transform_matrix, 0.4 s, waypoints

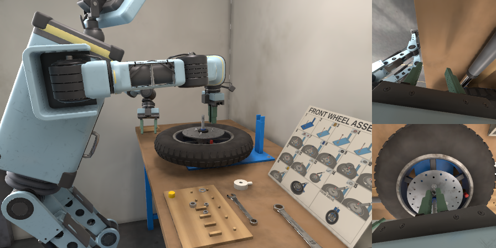R 556 59 180, 0 1 -100, 16 -99 -1, 12. L 317 359 70, -9 -40 -91, 98 -19 -1, 57. Base. Camera 158 -994 449, 25 94 -25, 97 -26 -2
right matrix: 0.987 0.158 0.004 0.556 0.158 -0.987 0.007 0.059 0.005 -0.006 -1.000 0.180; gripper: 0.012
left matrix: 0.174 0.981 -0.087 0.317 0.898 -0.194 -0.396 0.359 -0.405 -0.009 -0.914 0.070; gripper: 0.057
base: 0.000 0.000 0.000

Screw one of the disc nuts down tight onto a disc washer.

right matrix: 0.987 0.158 -0.002 0.556 0.158 -0.987 0.001 0.059 -0.002 -0.001 -1.000 0.167; gripper: 0.000
left matrix: 0.173 0.981 -0.087 0.317 0.898 -0.194 -0.396 0.360 -0.405 -0.009 -0.914 0.070
